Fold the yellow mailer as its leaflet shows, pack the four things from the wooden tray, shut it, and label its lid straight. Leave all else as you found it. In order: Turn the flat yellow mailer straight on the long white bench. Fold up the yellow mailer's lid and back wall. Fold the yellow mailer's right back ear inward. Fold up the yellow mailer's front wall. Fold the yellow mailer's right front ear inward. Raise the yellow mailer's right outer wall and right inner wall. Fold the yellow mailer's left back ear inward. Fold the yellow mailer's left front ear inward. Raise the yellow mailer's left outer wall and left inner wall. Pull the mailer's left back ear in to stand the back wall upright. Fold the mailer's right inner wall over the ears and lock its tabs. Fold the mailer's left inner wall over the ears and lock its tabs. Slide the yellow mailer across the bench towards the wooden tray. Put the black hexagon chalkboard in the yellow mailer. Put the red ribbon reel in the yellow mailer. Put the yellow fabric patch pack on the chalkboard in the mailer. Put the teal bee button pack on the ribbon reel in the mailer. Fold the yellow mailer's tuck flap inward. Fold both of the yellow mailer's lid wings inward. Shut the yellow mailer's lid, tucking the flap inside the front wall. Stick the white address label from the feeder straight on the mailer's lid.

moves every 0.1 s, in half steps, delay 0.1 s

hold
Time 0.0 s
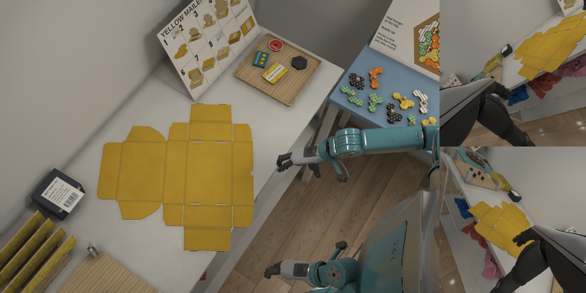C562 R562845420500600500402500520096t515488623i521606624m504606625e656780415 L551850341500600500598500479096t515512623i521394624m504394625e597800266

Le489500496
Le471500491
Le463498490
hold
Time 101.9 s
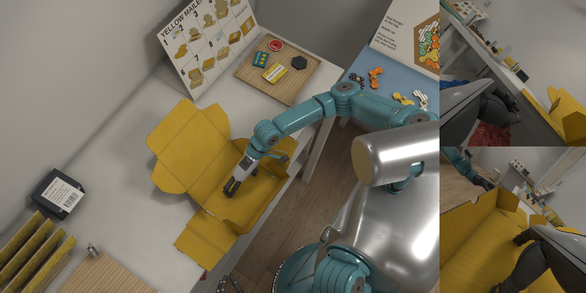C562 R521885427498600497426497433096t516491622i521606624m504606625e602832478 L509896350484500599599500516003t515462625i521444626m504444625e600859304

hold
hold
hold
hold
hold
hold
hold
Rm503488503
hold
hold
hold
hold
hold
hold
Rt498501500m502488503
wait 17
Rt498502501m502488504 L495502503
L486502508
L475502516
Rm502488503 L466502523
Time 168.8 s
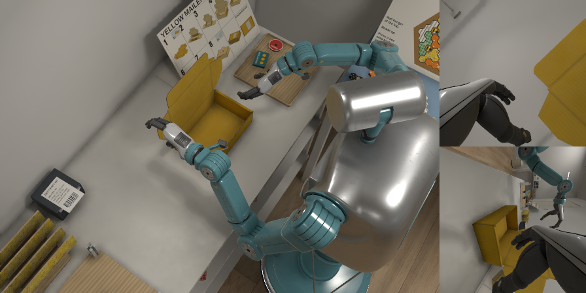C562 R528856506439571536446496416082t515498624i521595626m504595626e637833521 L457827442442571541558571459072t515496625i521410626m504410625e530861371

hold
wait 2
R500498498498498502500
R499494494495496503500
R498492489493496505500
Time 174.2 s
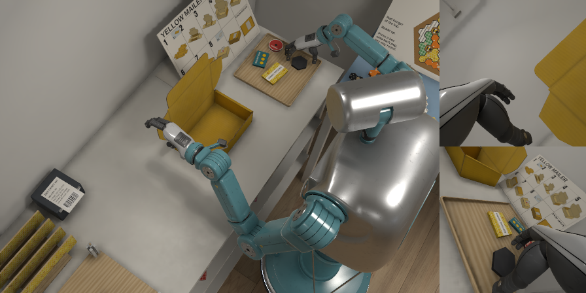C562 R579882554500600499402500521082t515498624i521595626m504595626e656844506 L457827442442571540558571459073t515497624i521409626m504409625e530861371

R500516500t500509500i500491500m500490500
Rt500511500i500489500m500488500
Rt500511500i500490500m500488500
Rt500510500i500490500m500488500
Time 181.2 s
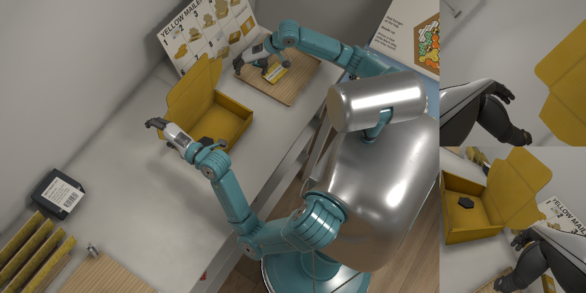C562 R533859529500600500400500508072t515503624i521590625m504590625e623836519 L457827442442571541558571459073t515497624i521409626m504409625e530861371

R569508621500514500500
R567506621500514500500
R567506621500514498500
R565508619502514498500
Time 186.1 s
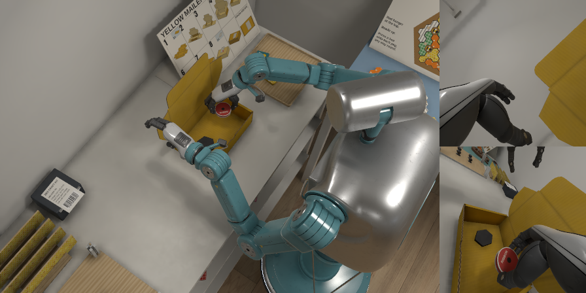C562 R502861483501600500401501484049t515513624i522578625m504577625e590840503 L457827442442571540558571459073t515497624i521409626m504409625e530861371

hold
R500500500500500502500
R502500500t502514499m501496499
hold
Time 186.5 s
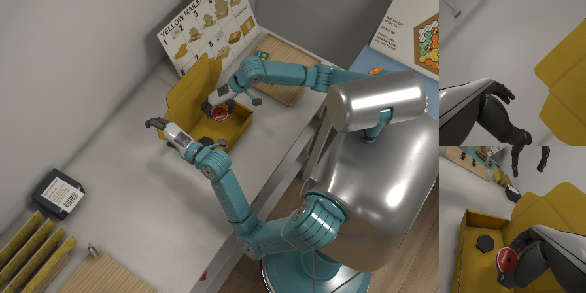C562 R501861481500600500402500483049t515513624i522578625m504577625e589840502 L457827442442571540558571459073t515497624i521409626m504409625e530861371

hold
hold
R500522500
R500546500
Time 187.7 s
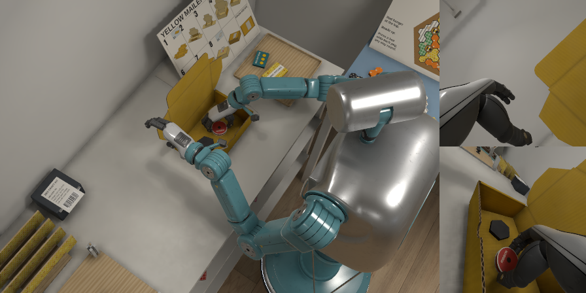C562 R501885481500600500401500483050t515513625i522578625m504577625e595848498 L457827442442571540558571459073t515497624i521409626m504409625e530861371

Rt500499500i500501500m500501500
R500502500t500498500i500502500m500502500
Rt500498500i500502500m500503500
Rt500495500i500507500m500507500
Rt500490500i500511500m500510500
Rt500490500i499512500m500510500
Rt500494499i499509499m500509500
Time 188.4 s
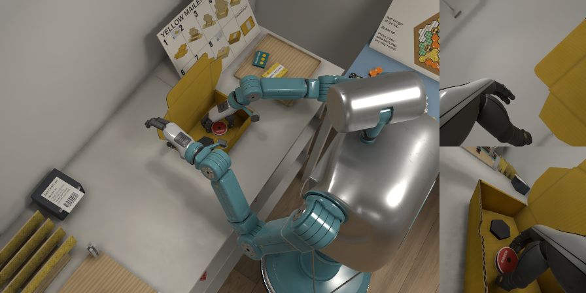C562 R501885481500600500401500483068t515504625i522588626m504586625e595848498 L457827442442571540558571459073t515497624i521409626m504409625e530861371

R500496500t500501500i499501500
R500468500t500503500i500497500
R500434500i500496500m500499500
R500402500m500497500
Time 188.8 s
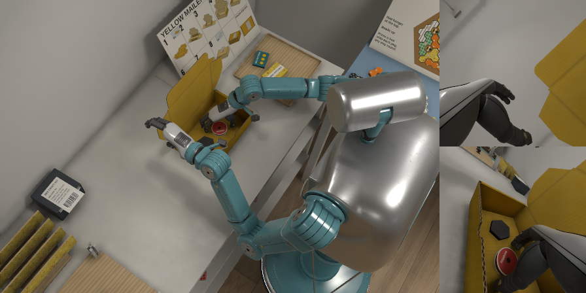C562 R501880481500600500401500483074t515503624i521591625m504593625e594846499 L457827442442571540558571459073t515497624i521409626m504409625e530861371

R505386507500502500500t500501500
R532408536500516498500m500498500
R562444567500532498500
R580478589500540500500
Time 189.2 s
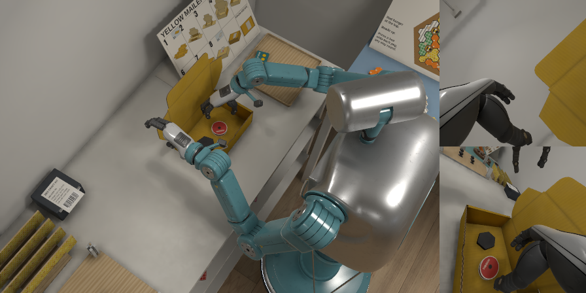C562 R506861486500600500400500491071t515504625i521589625m504590625e596841506 L457827442442571541558571459073t515497624i521409626m504409625e530861371

R587496596500544500500
R591506599498546498500
R591508599498546498500
R591506599500546500500
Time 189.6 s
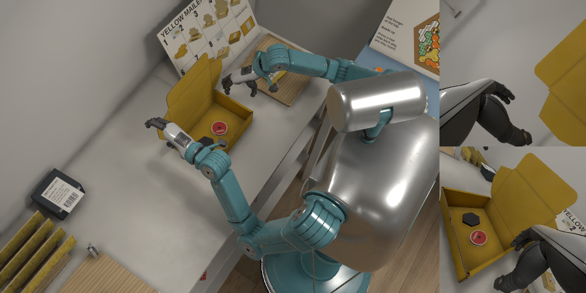C562 R524859506500600500403500523071t515504625i521589625m504590625e615843512 L457827442442571541558571459073t515497624i521409626m504409625e530861371

R591506599500546500500
R591506599500544498500
R587508596500544498500t500499500i500501500m500501500
R579518586502540498500
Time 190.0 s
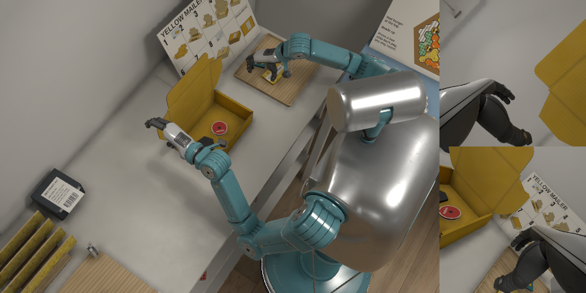C562 R544861527500600499415500553071t515504625i521589625m504590625e633841516 L457827442442571541558571459073t515497624i521409626m504409625e530861371

R565532572502532498500
R539546543500520498500
R513552516
R500536500
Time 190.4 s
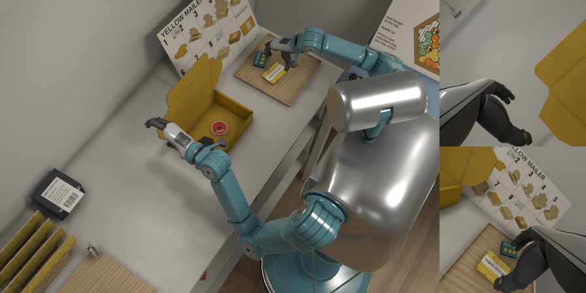C562 R555868540500600499428500569072t515503625i521590625m504590625e642841514 L457827442442571541558571459073t515497624i521409626m504409625e530861371

R500514498
hold
hold
hold
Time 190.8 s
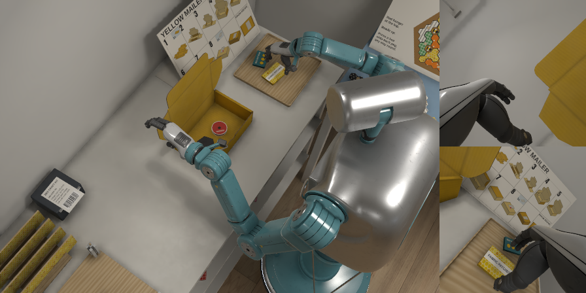C562 R555871540500600500428500569072t515503625i521590625m504590625e643842513 L457827442442571540558571459073t515497624i521409626m504409625e530861371

R505514507
R511530516
R513546518
R512552514
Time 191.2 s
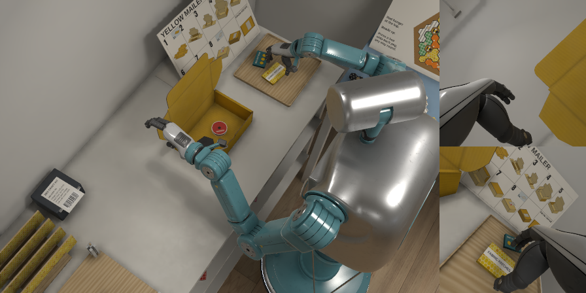C562 R557877542500600500428501569072t515503625i521590625m504590625e645842512 L457827442442571541558571459073t515497624i521409626m504409625e530861371

R507548507
R502538502t500502500i500496500m500497500
R500522500t500508500i500491500m500492500
Rt500511500i500487500m500488500
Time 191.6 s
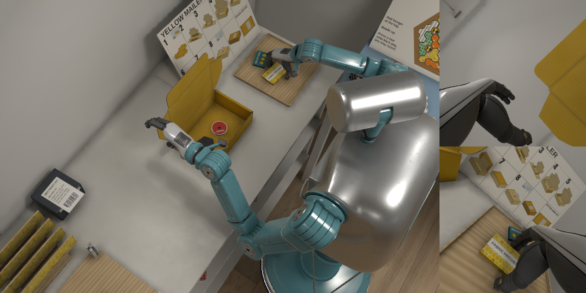C562 R557885543500600500428500569066t515506625i521586625m504588625e646844510 L457827442442571540558571459073t515497624i521409626m504409625e530861371

Rt500511500i500487500m500488500
Rt500505500i500495500m500490500
Rt500503500i500499500m500502500
R500502498500500500500t500510499i500496499m500502499
Rt501515498i500493499m500501499
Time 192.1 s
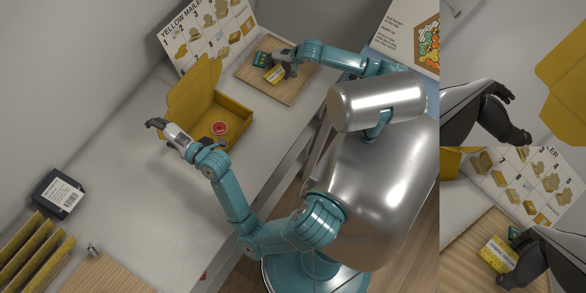C562 R558885543500600500428500569055t515510625i521580625m504580625e646844510 L457827442442571540558571459073t515497624i521409626m504409625e530861371

R500496500t501513499m500498500
R500466500t501513499i500489499m500494500
R498428500
R490394490t501513499
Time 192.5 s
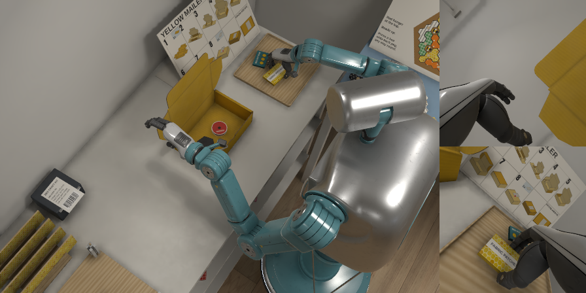C562 R558880543500600500428500569053t515512624i521580625m504580625e646842512 L457827442442571540558571459073t515497624i521409626m504409625e530861371

R478382476m500496499
R450408445500498500500
R423448414500494500500
R410480398500492500500
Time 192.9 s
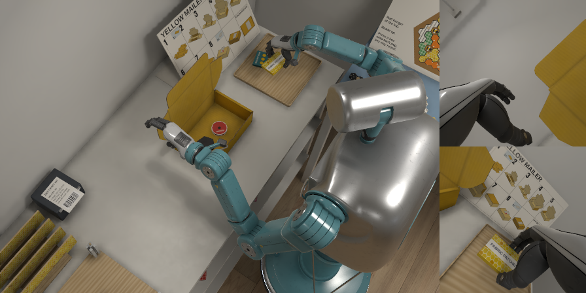C562 R550860535500600500427500568053t515512624i521579625m504580625e632841515 L457827442442571540558571459073t515497624i521409626m504409625e530861371

R407496393498492500500
R405502393498494500500e392518467
R405504393500494500500e393512462
R405504393500494500500e397508452
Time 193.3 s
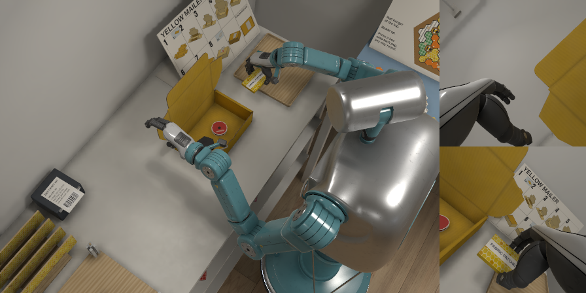C562 R533859515500600500424501565053t515512624i521579625m504580625e615845511 L457827442442571540558571459073t515497624i521409626m504409625e530861371

R405504393500492502500e400502444
R405504393500492502500e403494441
R407506393500494500500e408474454
R412504398500494500500e414456467
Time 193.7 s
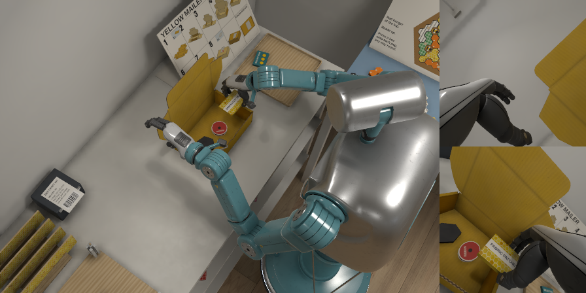C562 R510860489501600500420501561053t515512624i521579625m504580625e588843497 L457827442442571540558571459073t515497624i521409626m504409625e530861371

R418502407500494502500t502515498i499490499e423460461
R434504424e441476453
R451504443500496502500
R473502469
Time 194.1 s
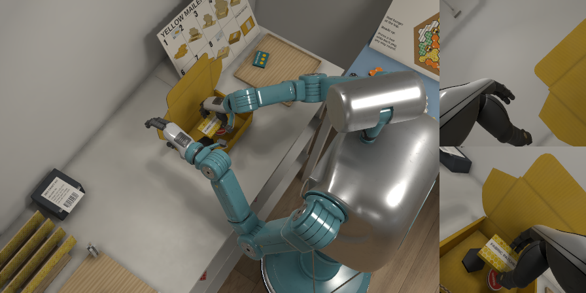C562 R494860471501600500419500558053t516512624i521580625m504580625e574836488 L457827442442571540558571459073t515497624i521409626m504409625e530861371

hold
hold
hold
hold
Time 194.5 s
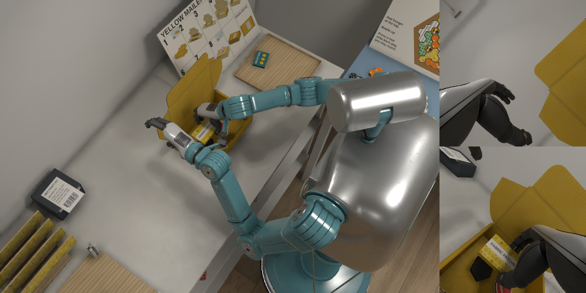C562 R492861468500600500418500557053t516512624i521580625m504580625e574836487 L457827442442571540558571459073t515497624i521409626m504409625e530861371

R500520500
R500540502
R500560502
R500568500t500514499
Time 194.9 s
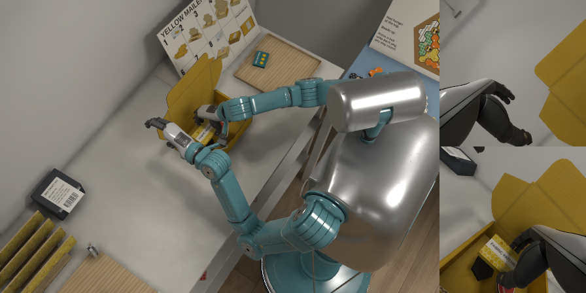C562 R492866469500600500418500557053t516512624i521580625m504580625e576839487 L457827442442571540558571459073t515497624i521409626m504409625e530861371

R500566500
R500558500
R500544500
R500532500t501511499i500492499m500497499
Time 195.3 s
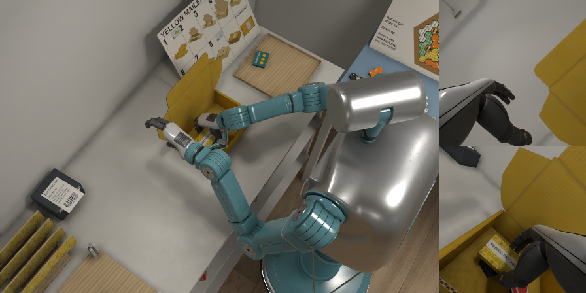C562 R492879469500600500418500557053t515512624i521579625m504580625e579843485 L457827442442571540558571459073t515497624i521409626m504409625e530861371

R500516500t500504500i500497500m500499500
Rt500499500i500501500m500501500
Rt500499500i500501500m500501500
Rt500498500i500502500m500502500
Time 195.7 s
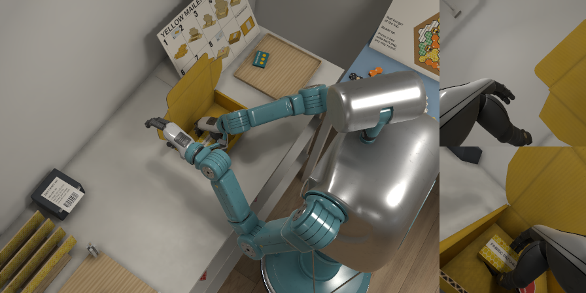C562 R492882469500600500418500557056t515510624i521581625m504581625e579844484 L457827442442571540558571459073t515497624i521409626m504409625e530861371

Rt500498500i500502500m500503500
Rt500495500i500507500m500506500
Rt500494500i500508500m500508500
hold
hold
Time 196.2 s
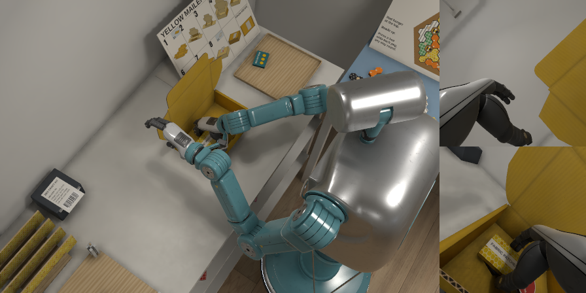C562 R492882469500600500418500557069t515505625i521588626m504588625e579844484 L457827442442571540558571459073t515497624i521409626m504409625e530861371

R500494500
R500466500e492486511
R500430502
R505398509
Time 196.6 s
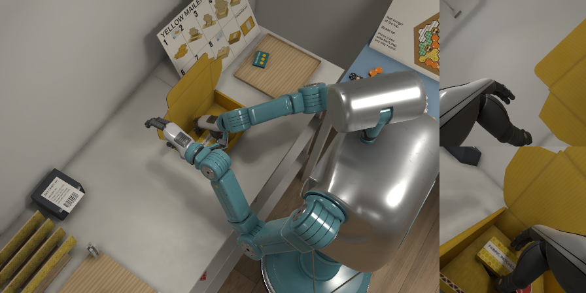C562 R492875469500600500418500557072t515503625i521590625m504590625e578841486 L457827442442571541558571459073t515497624i521409626m504409625e530861371

R515388521t500502500i500499500m500499500
R539420555500494500500t500504500i500498500
R564462592498488498500t500502500m500498500e560492589
R580490613498488498500t500502500i500498500e589496600
